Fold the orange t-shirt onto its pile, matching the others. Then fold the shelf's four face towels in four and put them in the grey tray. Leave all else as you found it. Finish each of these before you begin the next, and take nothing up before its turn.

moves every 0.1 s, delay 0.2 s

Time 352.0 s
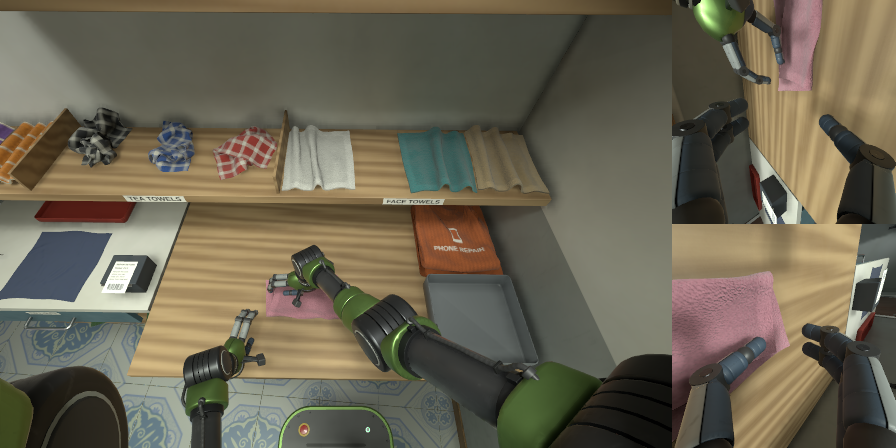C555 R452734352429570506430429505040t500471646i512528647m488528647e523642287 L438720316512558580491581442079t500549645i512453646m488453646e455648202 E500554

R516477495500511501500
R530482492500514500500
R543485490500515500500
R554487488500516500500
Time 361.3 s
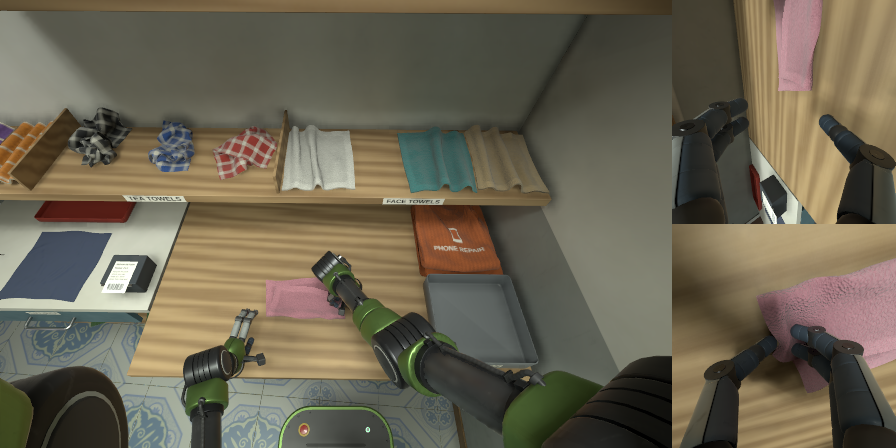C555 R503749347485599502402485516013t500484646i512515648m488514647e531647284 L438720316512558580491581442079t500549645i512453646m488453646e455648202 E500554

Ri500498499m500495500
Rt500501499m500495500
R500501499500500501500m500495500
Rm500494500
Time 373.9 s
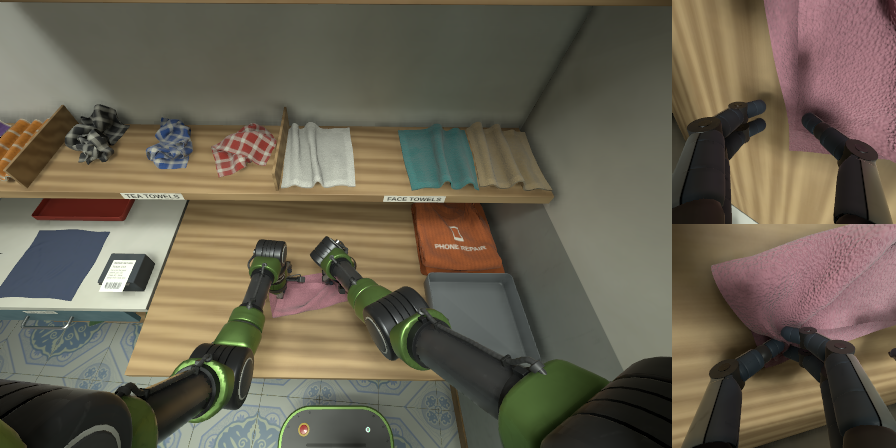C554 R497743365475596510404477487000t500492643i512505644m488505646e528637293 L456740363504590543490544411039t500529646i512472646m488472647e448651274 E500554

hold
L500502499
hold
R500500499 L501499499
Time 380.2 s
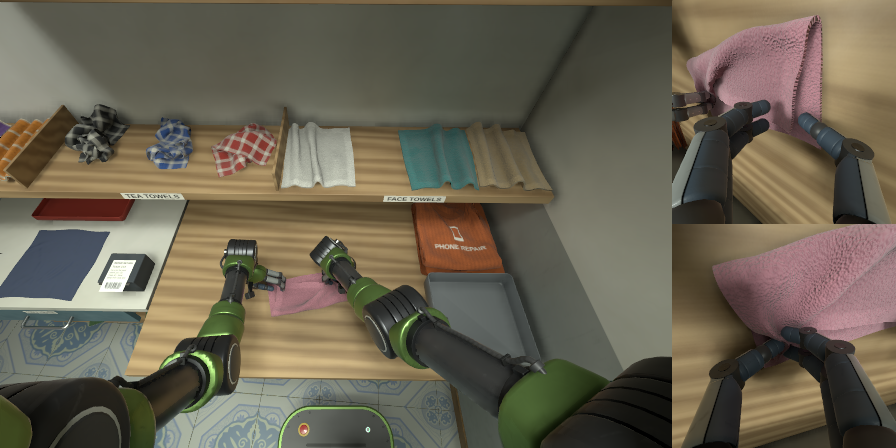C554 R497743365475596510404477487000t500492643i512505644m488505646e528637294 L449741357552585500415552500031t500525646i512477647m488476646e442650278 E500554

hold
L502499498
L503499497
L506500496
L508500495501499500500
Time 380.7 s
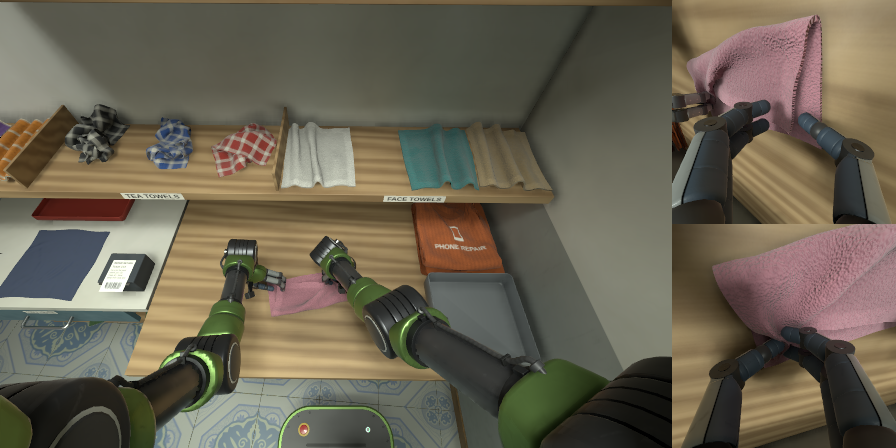C554 R497743365475596510404477487000t500492643i512505644m488505646e528637294 L449741357552585499415552501031t500525646i512477647m488476646e442650278 E500554

L510500496
L512499497
L514499497
L515499498
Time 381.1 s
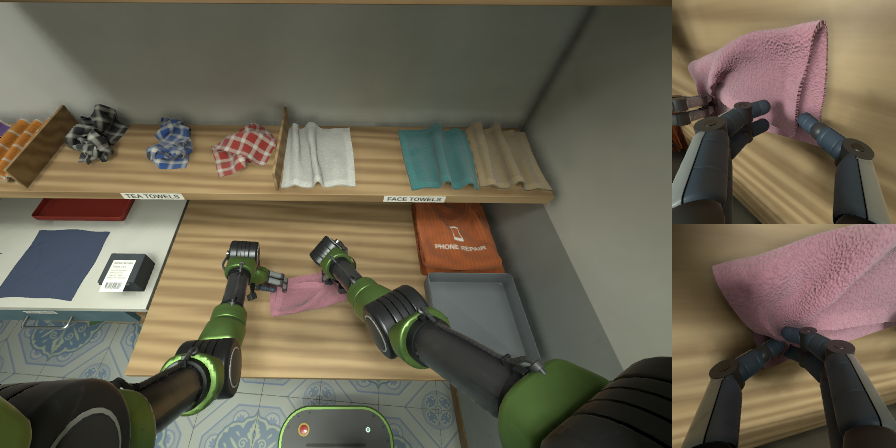C554 R497743365475596510404477487000t500492643i512505644m488505646e528637294 L452741356552585500415552500031t500525646i512477647m488476646e443651276 E500554

L514499498
L513499499
L510499499
L508499499
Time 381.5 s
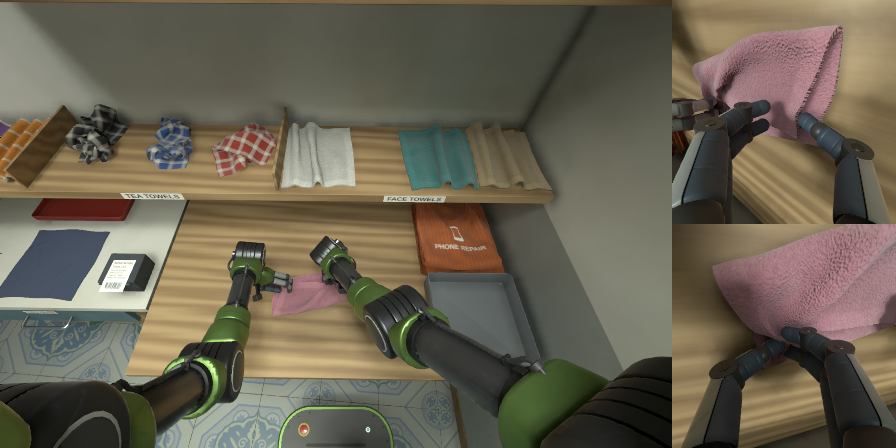C554 R497743365475596510404477487000t500492643i512505644m488505646e528637294 L456741356552585500415552500031t500525646i512477647m488476646e444651275 E500554

hold
hold
hold
hold
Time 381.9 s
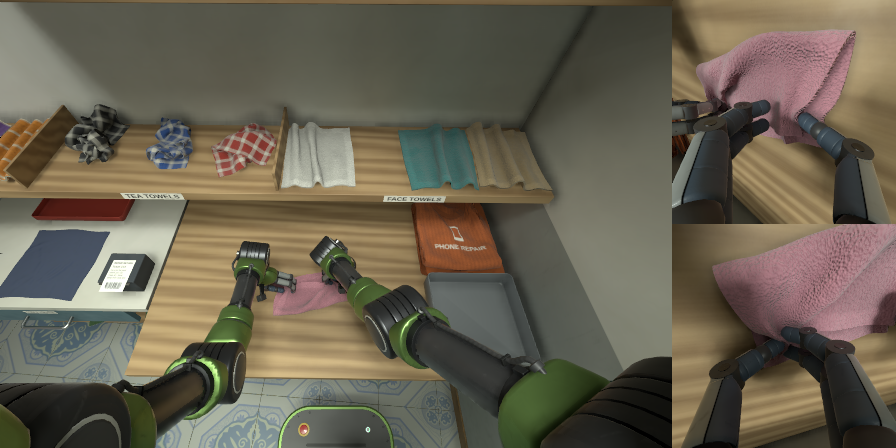C554 R497743365475596510404477487000t500492643i512505644m488505646e528637294 L458741356552585501415552500031t500525646i512477647m488476646e445651275 E500554

L501498500500501501500
L501497500499501501500
L501496501
L501496500
hold
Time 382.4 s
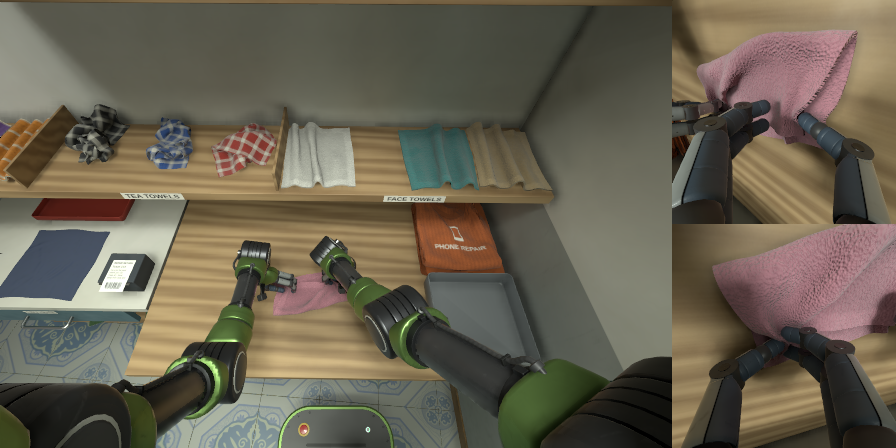C554 R497743365475596510404477487000t500492643i512505644m488505646e528637294 L458741356552586500414552501031t500525646i512477647m488476646e445651276 E500554

hold
hold
L499500499t500496500i500505500m500504500
L497500499501500499500t500495500i500506500m500505500
L496501499t500495500
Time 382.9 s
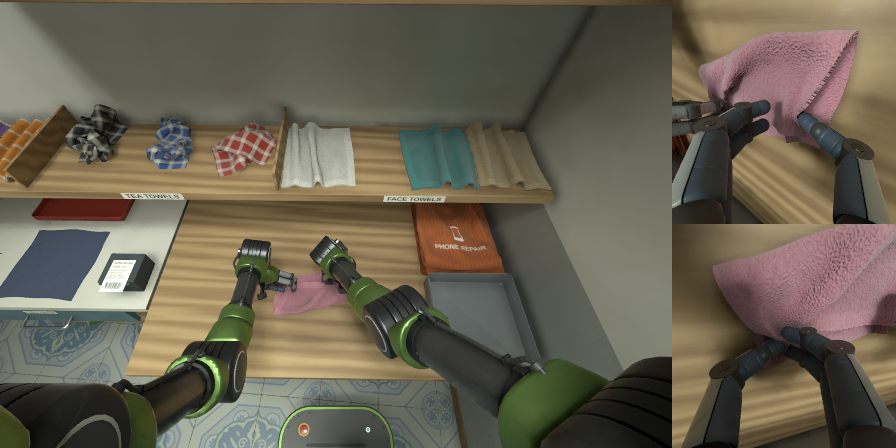C554 R497743365475596510404477487000t500492643i512505644m488505646e528637294 L459740356552586499414552500031t500525646i512477647m488476646e445651276 E500554

L496501498t500495500i500506500m500505500
L497502499t500495500i500506500m500505500
L497502499t500495500i500506500m500505500
L497501500t500495500i500506500m500505500
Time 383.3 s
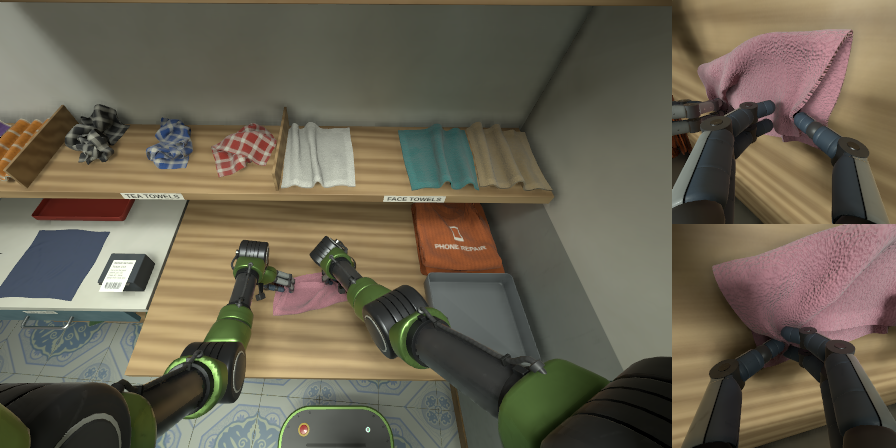C554 R497743365475596510404477487000t500492643i512505644m488505646e528637294 L457741356553585500415553501019t500519646i512484647m488482646e444651275 E500554

L497501499t500495500i500506500m500505500
L498501499t500495500i500506500m500505500
L498501499t500495500i500506500m500505500
Lt500495500i500506500m500505500
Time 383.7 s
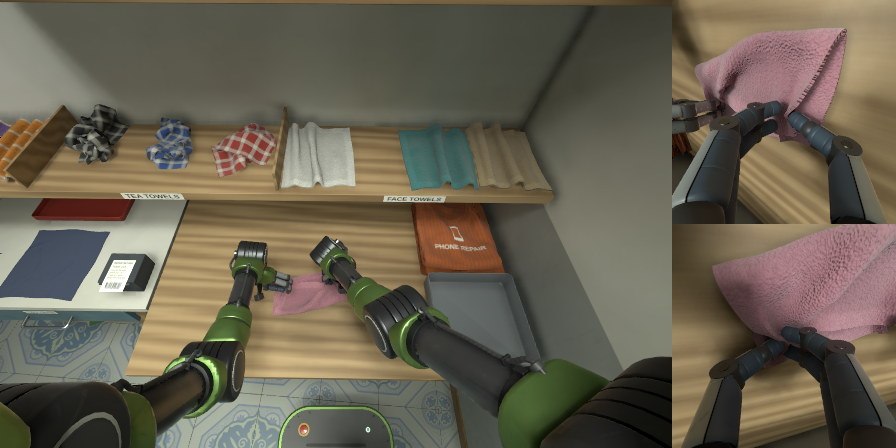C554 R497743365475596510404477487000t500492643i512505644m488505646e528637294 L456741356553585500415553501006t500513646i512491647m488488647e444651276 E500554

Lt500495500i500506500m500505500
Lt500495500i500506499m500505500
Lt500494500m500505500
Lm500506500
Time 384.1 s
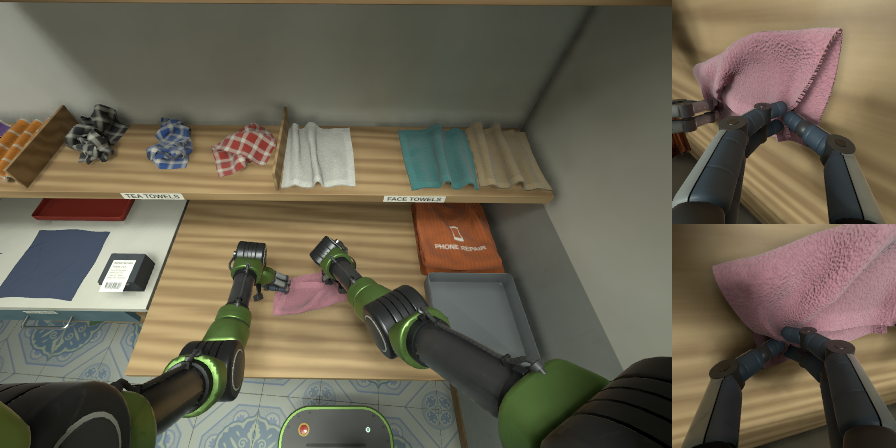C554 R497743365475596510404477487000t500492643i512505644m488505646e528637294 L456742356553585500415553501000t500508646i512496648m488493647e444651276 E500554

Lt500492496i500508496m500506497
Lt500479488i500518491m500516492
Lt500469478i500526484m500525485
Lt500467476i500528482m500526484
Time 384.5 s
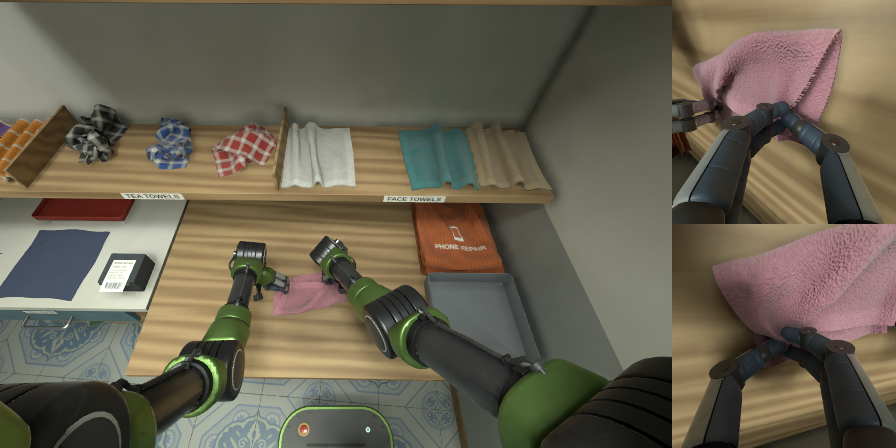C554 R497743365475596510404477487000t500492643i512505644m488505646e528637294 L456742356553585500415553501000t500504645i512498647m488497646e444651276 E500554

Lt500470477
Lt500475481i500522486
Lt500483486i500515490m500515490
Lt500483487i500514491m500514491
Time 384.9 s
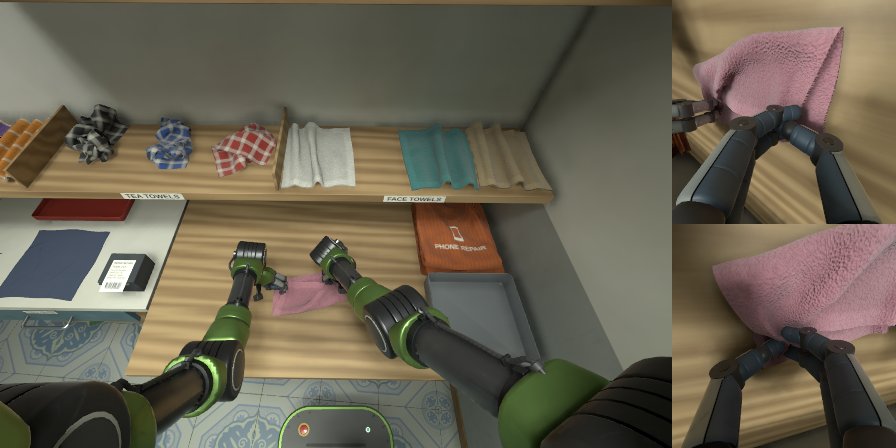C554 R497743365475596510404477487000t500492643i512505644m488505646e528637294 L456742356553585500415553501000t500491638i512510641m488507641e444651276 E500554

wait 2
L498498499
L495496499
L491494500
L488492500
L487492500
L489493500
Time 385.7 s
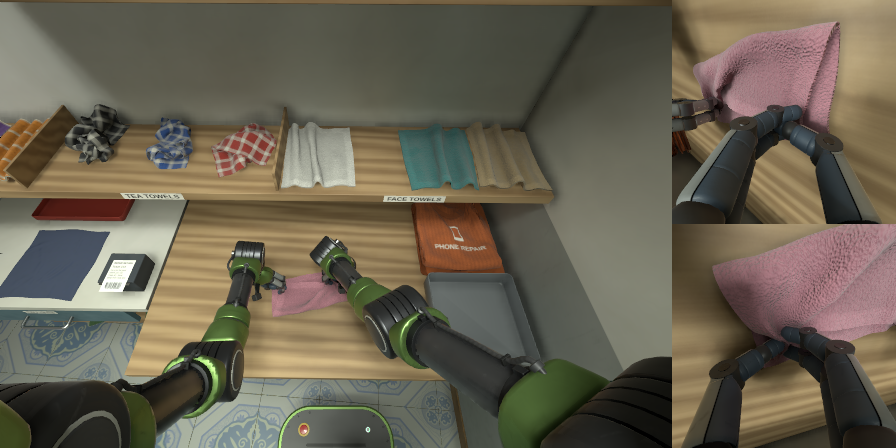C554 R497743365475596510404477487000t500492643i512505644m488505646e528637294 L454741356553585500415553501000t500491638i512510641m488508641e443651276 E500554

L493495500t500514508i500486506m500488506
Lt500514507
hold
Lm500492504
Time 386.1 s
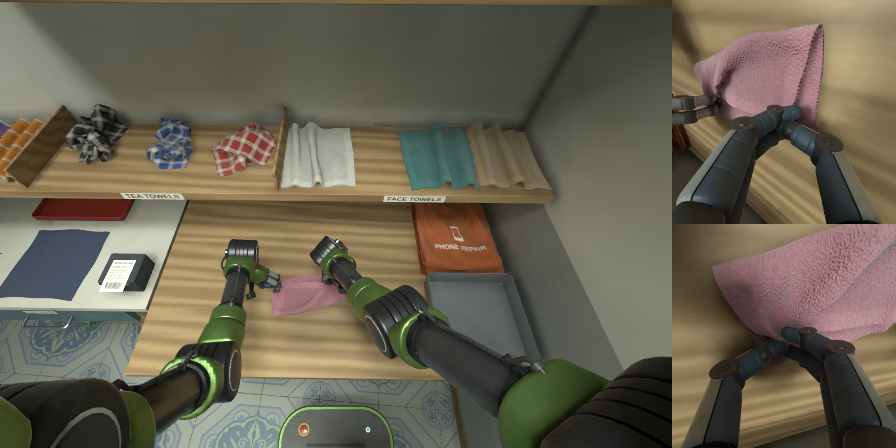C554 R497743365475596510404477487000t500492643i512505644m488505646e528637294 L450739356553585500415553501000t500493640i512507643m488504643e442651275 E500554

Li500491505
Lt500512504i500490505m500491504
hold
Lt500512504
Lm500490505
Li500489505
hold
Lt500511504
Lt500512504i500488506m500489506
hold
Lt500511503m500488506
hold
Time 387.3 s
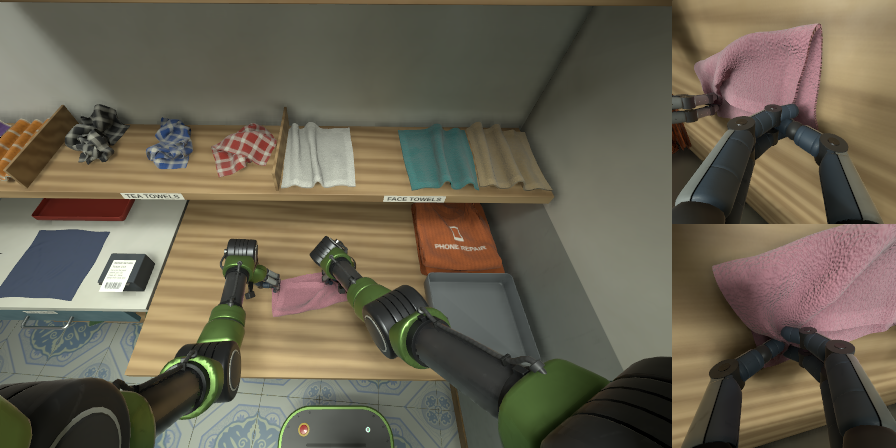C554 R497743365475596510404477487000t500492643i512505644m488505646e528637294 L450739356553585500415553501000t500497639i512508643m488507643e442651275 E500554

Li500487506
Lt500509503i500487506m500487506
Li500487506m500487506
Lt500509503
Lt500509502i500487506m500487506
hold
Li500487506m500488506
Lt500508502m500487506
R503498498500500502500 L501499499t500512503i500483507m500483507
R505496499500500504500 L502498499t500522503i500477507m500476507
R508494499499500506500 L504498500t500529503i500471507m500472507
R510491500499499508500 L506497500t500530504i500464509m500464509
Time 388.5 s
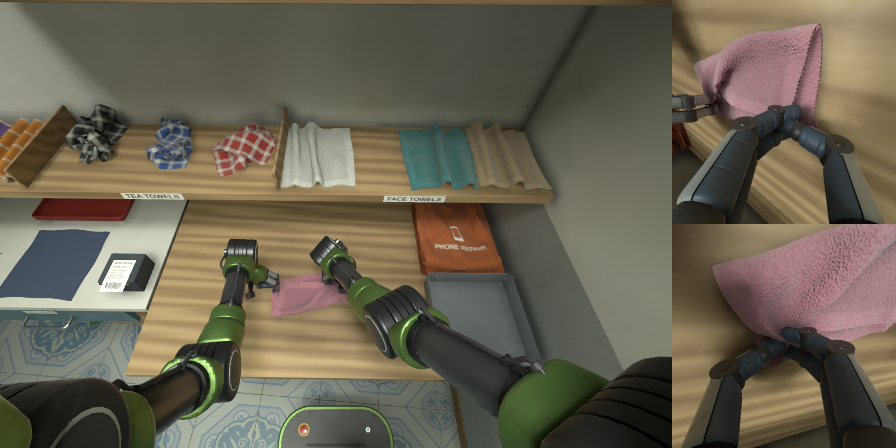C554 R497743365475596510404476487000t500492643i512505644m488505646e529638293 L450739356553585500415553501000t500499637i512510641m488509641e442651275 E500554

R513491500499499511500 L508496500
R514492500499498514500 L511495500499499501500
R516495500499498515500 L515495499
R517498500500498515500 L518495499i500464513
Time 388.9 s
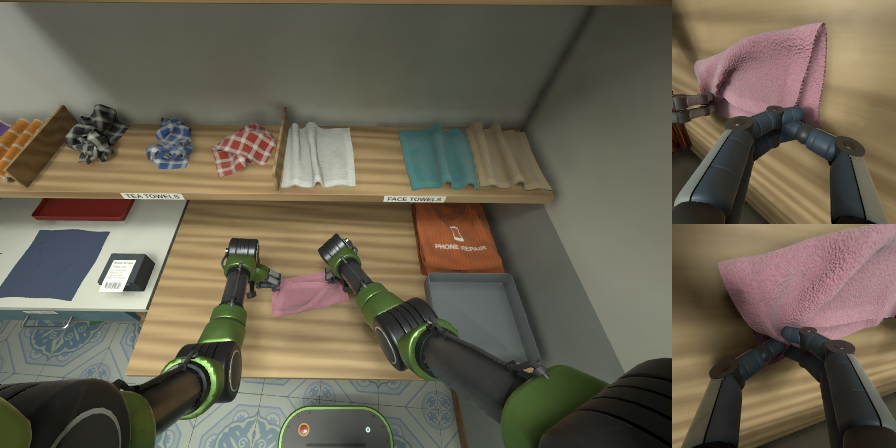C554 R500741365466594509406467487000t500492643i512505644m488505646e535643288 L452738356552585500415552501000t500503634i512510637m488510637e443651275 E500554

R517500500499498514500 L520496499500500500500t500509503i500484502m500486502
R514502500499499513500 L521497499t500502502i500495499m500496499
R507502500499499511500 L520498499t500499503
R499503499 L518500499i500500499
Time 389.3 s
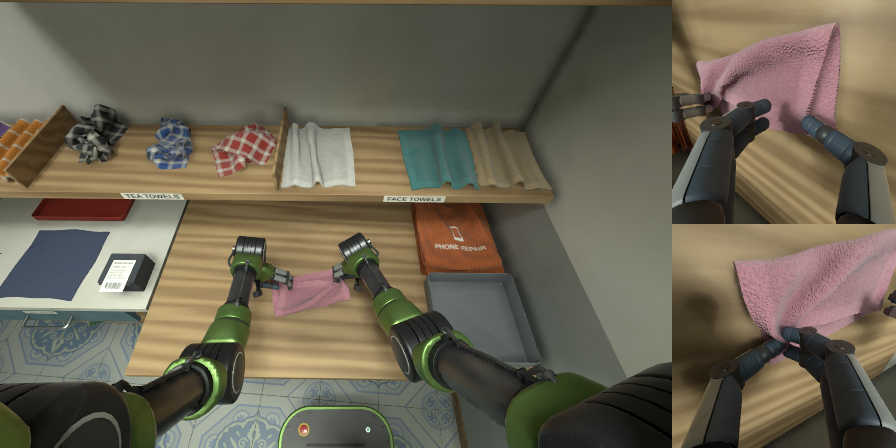C554 R504741365451587506413452486000t500493643i512505644m488505646e542646285 L457737356552586500414552500037t500529641i512475649m488474649e445651275 E500554

R491504499500499504500 L514502500t500498502m500501499
R484504499 L511503500
R482503499 L507504500i500500499
R483502498 L504504499i500501499
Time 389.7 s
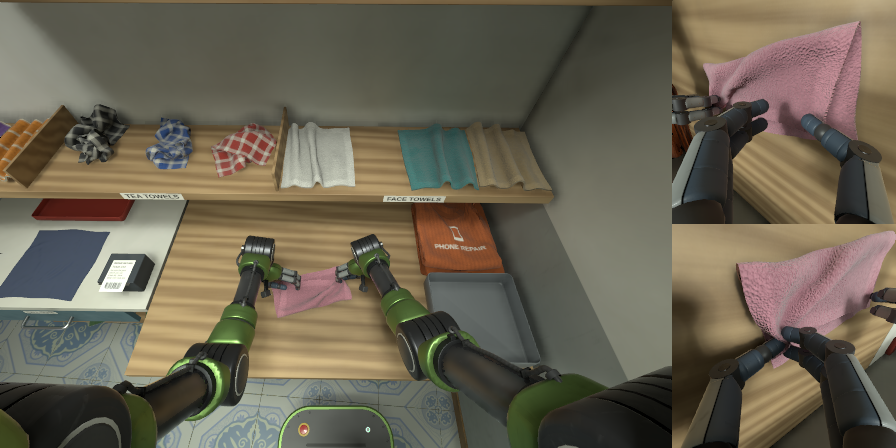C554 R504741365444583505417446485000t500493643i512505644m488505646e542646286 L462737356552586500414552500036t500527644i512475648m488475648e445651275 E500554

R487501498 L503504499t500499500
R490500498 L502503499t500499501
hold
R497499499 Lt500499501m500501499
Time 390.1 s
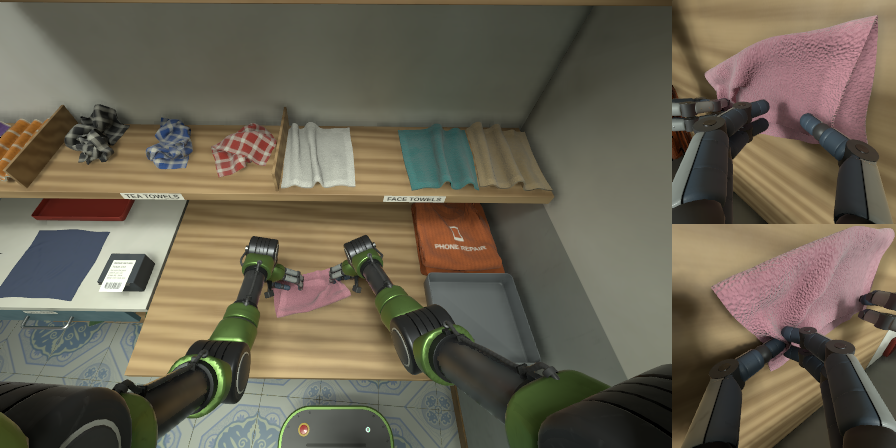C554 R499743365444583505418445485000t500493643i512505644m488505646e540644288 L464738357552585500415552500034t500526644i512476647m488475647e446651276 E500554

hold
hold
hold
hold
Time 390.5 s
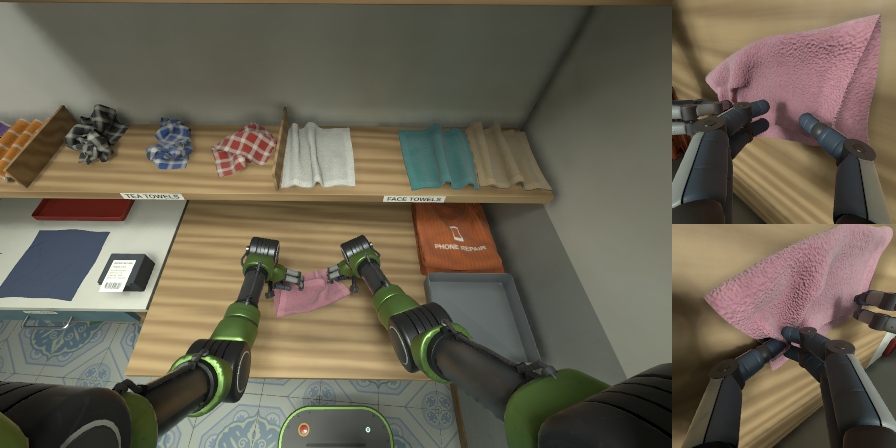C554 R497743366444583505418445485000t500493643i512505644m488505646e539643289 L464739357552585500415552500032t500525645i512476647m488477647e446651276 E500554

R500500498
R501501498
R501502498
R501502499
R500502499
R500502499
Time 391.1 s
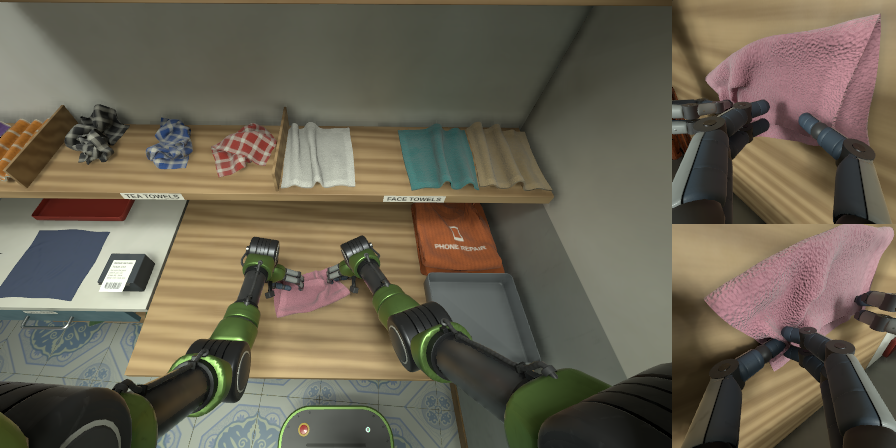C554 R497743365444583505418445485000t500493643i512505644m488505646e539643289 L464739357552585500415552500032t500525645i512476647m488477646e446651276 E500554

hold
hold
hold
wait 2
L500501499
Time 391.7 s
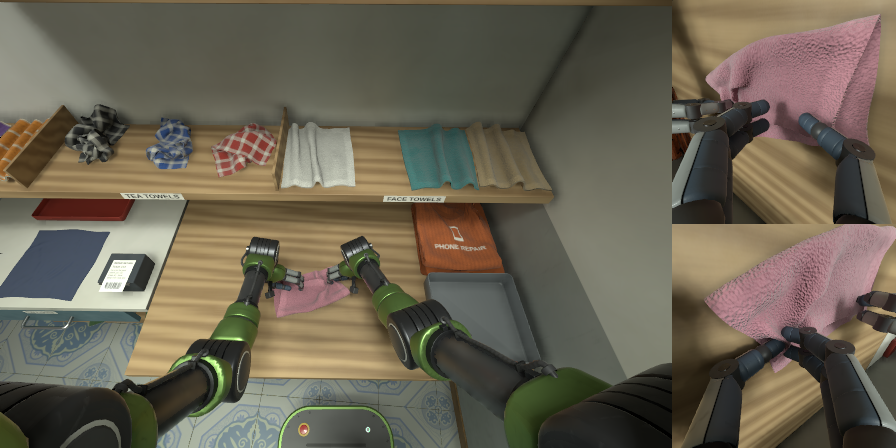C554 R497744365444583505418445485000t500493643i512506644m488505646e539643290 L464739357552585500415552500032t500525645i512476647m488477646e446651276 E500554

R500501499 L500503499
L500504499
L500502499
L500499499
hold
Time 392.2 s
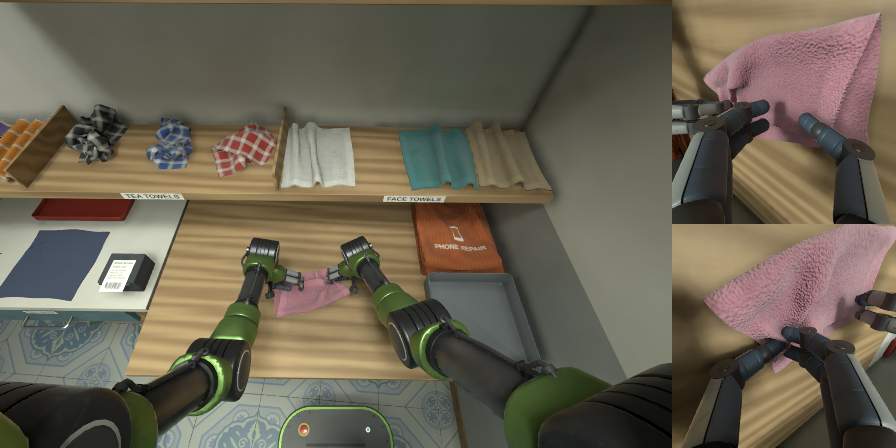C554 R497744366444583505418445485000t500493643i512506644m488505646e538642290 L464740357552585500415552500032t500525645i512476647m488477646e446651277 E500554

L500500499
hold
R500501499
hold
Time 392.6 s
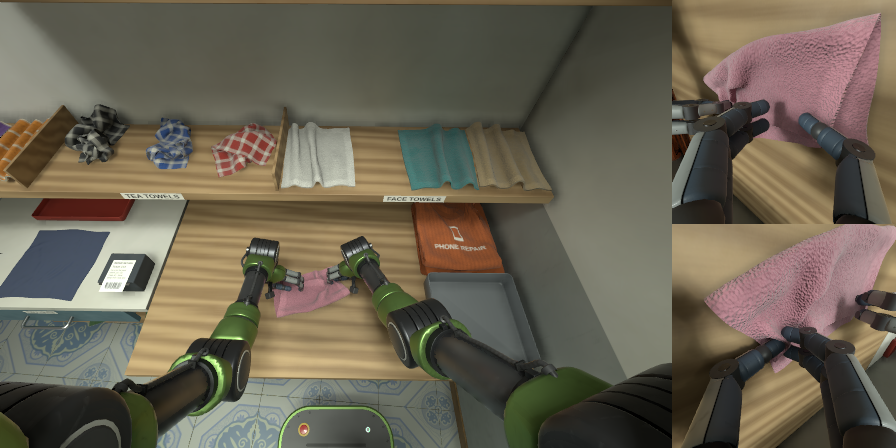C555 R497747366444583505418445485000t500493643i512506644m488505646e538645291 L464743357552585500415552500032t500525645i512476647m488477646e446653277 E500554

L501500499
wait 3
L499500500
L496500500
L494500500
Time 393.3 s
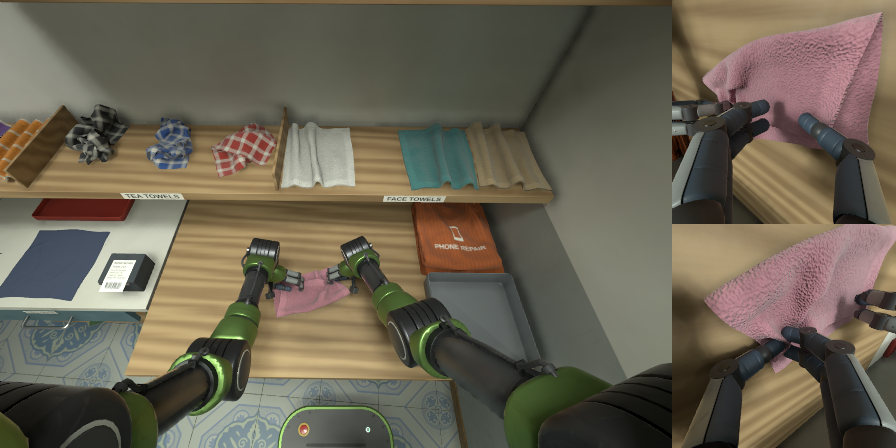C555 R497747366444583505418445485000t500493643i512506644m488505646e538645291 L464743357552585500415552500032t500525645i512476647m488477646e446653277 E500554

L492500500
L491500500
L491500500
L491500500
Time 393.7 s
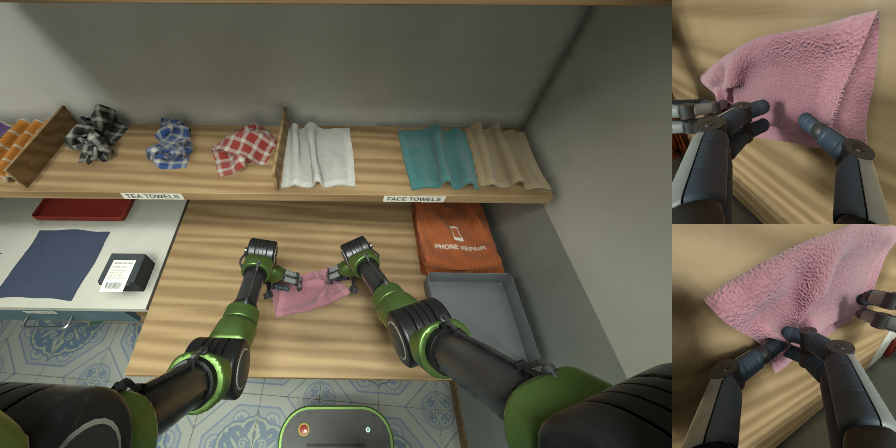C555 R497747366444583505418445485000t500493643i512506644m488505646e538645291 L461743357552585500415552500031t500525645i512476647m488477646e445653277 E500554

L491500500
L491500500
L491500500t500501501
L491500500
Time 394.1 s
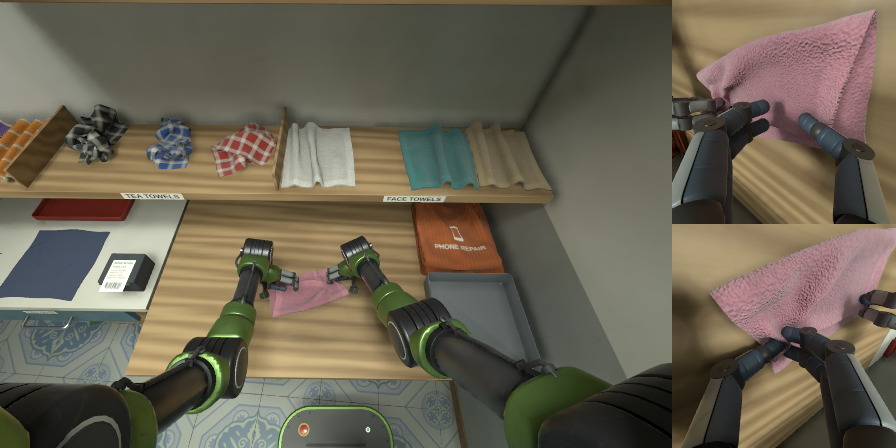C555 R497747366444583505418445485000t500493643i512506644m488505646e538645291 L459743357552585500415552500031t500524645i512476647m488477646e444653277 E500554

L491500500
L491500500
L491501500t500502500
L491501500t500503500
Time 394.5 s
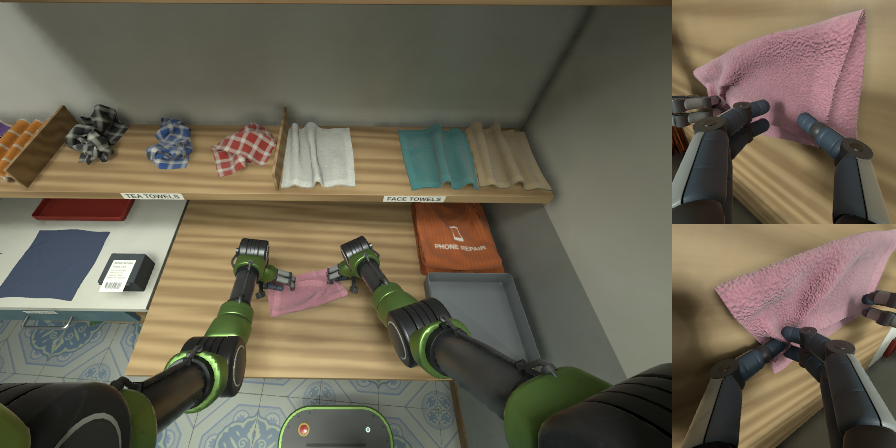C555 R497747366444583505418445485000t500493643i512506644m488505646e538645291 L456744357552585500415552500030t500524646i512476647m488477646e443653278 E500554

L491500500
L491500500
L491500500t500504501
L491500499
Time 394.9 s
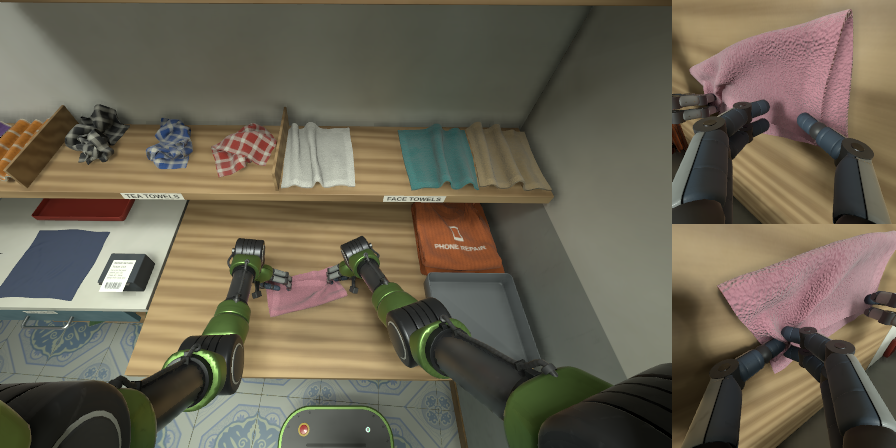C555 R496747366444582505418445485000t500493643i512506644m488505646e538645291 L453744358552585500415552500030t500524645i512476647m488477646e442652278 E500554

L491500499
L492500499t500504501
L494501500
R501501498 L497500500t500505501
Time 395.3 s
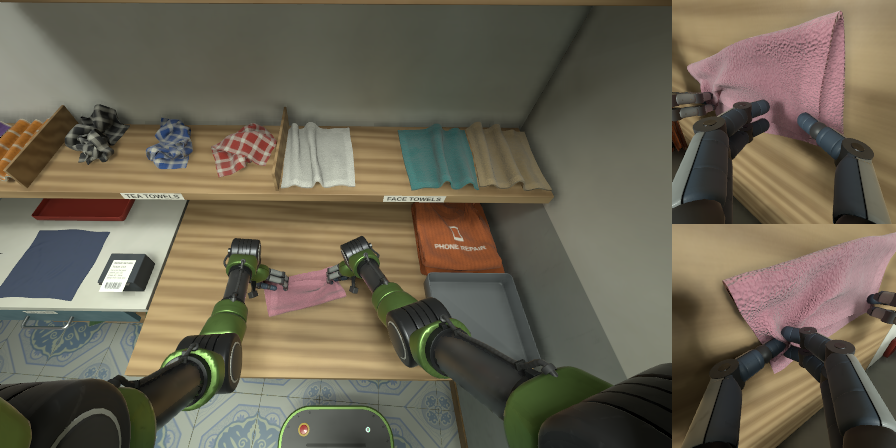C555 R496747366444582505418445485000t500493643i512506644m488505646e538645291 L450744358552585500415552500031t500524645i512476647m488477646e442652278 E500554

hold
hold
R501498498
R501496499 L500500499
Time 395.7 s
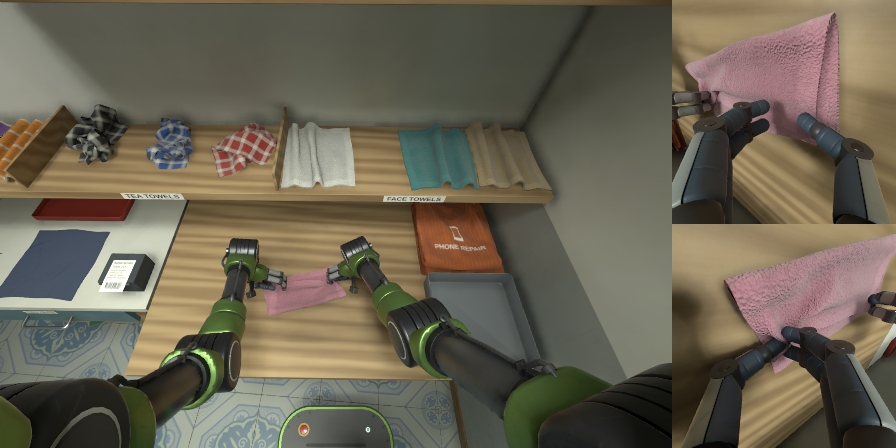C555 R496747366444582505418445485000t500493643i512506644m488505646e538645291 L449744358552585500415552500030t500524645i512476647m488477646e441652279 E500554

R500493499 Lt500506501
R499492501
R496493504502498500500
R493495507504496500500
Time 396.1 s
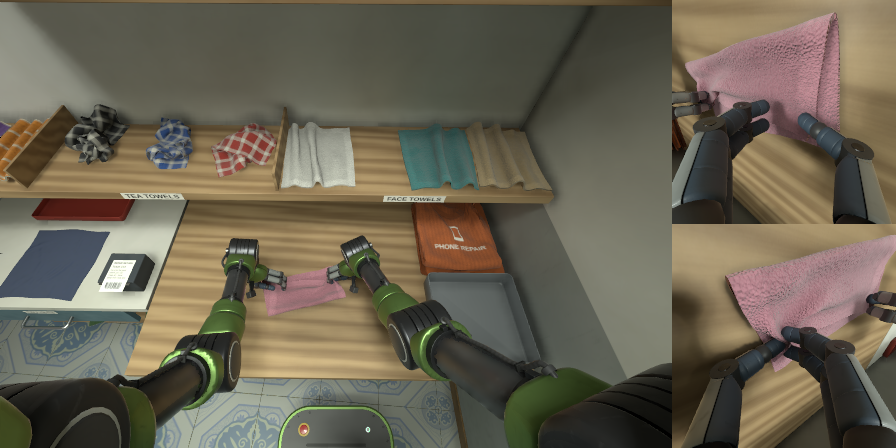C554 R497743366444583505418445485000t500493643i512506644m488505646e539643290 L450741358552585500415552500031t500525645i512476647m488477646e442650279 E500554

R490498510505495499500
R488499512505494499500 Lt500505501
R489501511504495499500
R492503508503497499500
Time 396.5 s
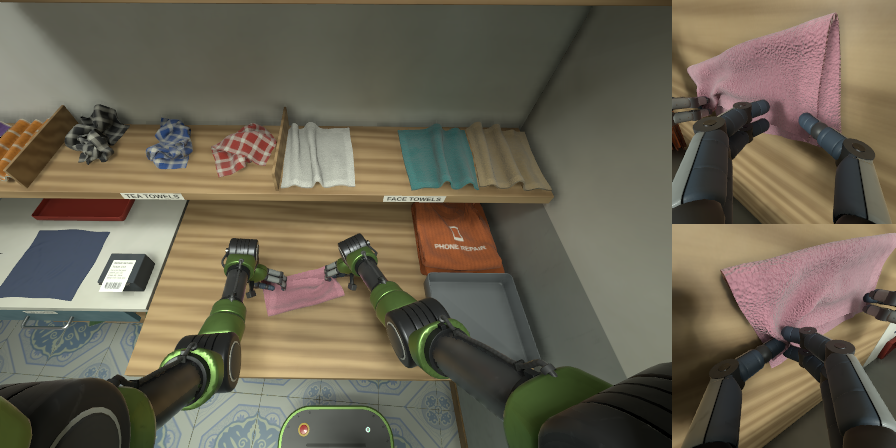C554 R494742369444583506418446479000t500493643i512506644m488505646e537641292 L450741358552585500415552500032t500525645i512476647m488477646e442650279 E500554

R495504505
R497504502
hold
hold
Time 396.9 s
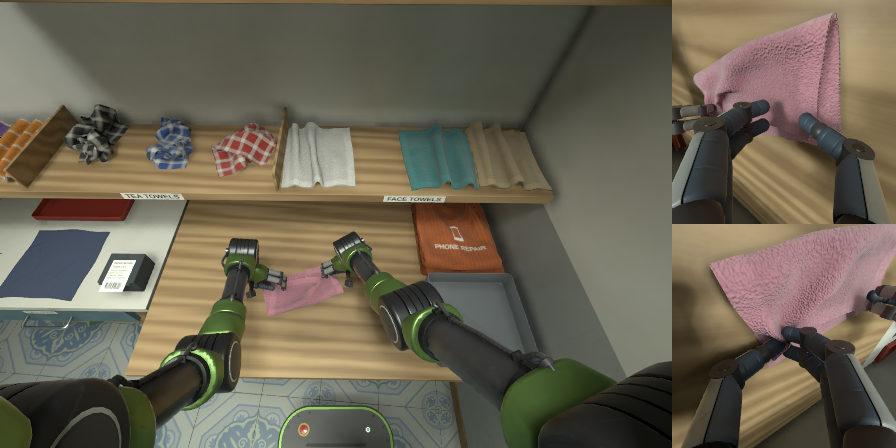C554 R492743371445583507419448475000t500493643i512506644m488505646e534637297 L450741358552585500415552500032t500525645i512476647m488477646e442650279 E500554

R500500499
hold
Lt500504501
hold
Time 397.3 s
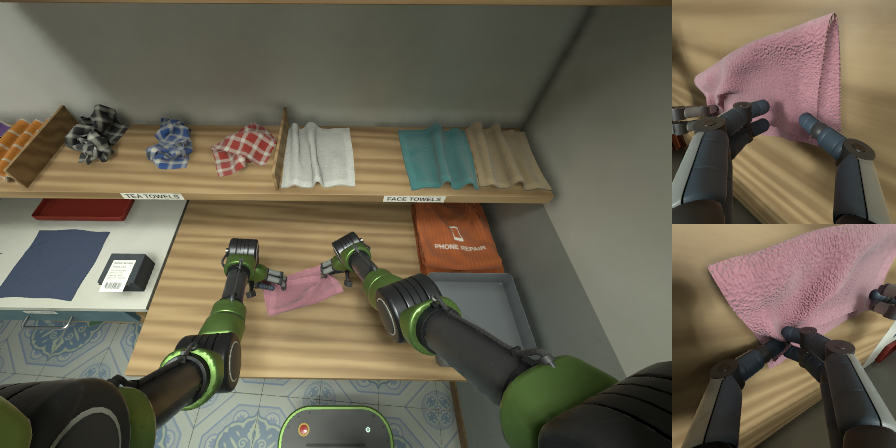C554 R492744372445583507418448475000t500493643i512506644m488505646e533635300 L450741358552585500415552500032t500525645i512476647m488477646e442650279 E500554

hold
hold
R500500498
R500501498
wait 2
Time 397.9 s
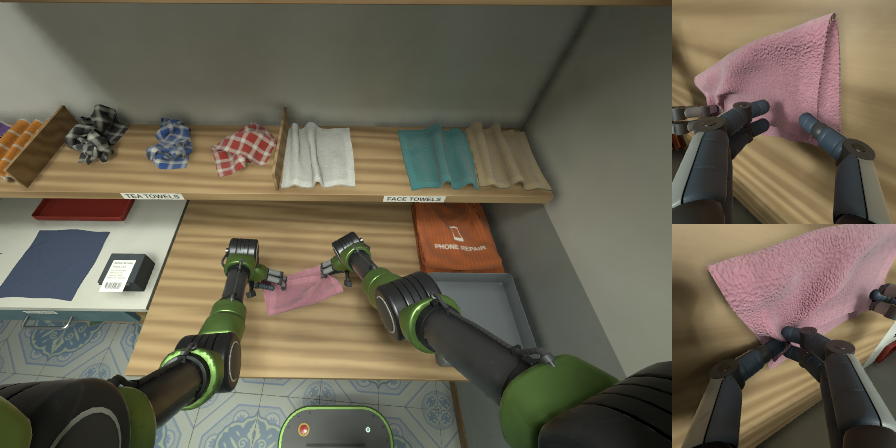C555 R491747371445583507419448475000t500493643i512506644m488505646e532637301 L449744358552585500415552500032t500525645i512476647m488477646e441652279 E500554

hold
Lt500503501
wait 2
R501501498
hold
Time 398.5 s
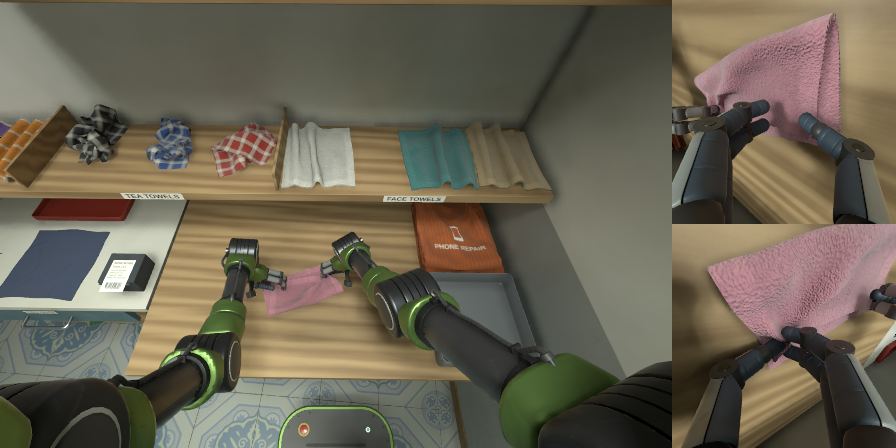C555 R491747372445583507419448475000t500493643i512506644m488505646e532636301 L449744358552585500415552500032t500525646i512476647m488477646e441652279 E500554

R501500498
hold
hold
hold
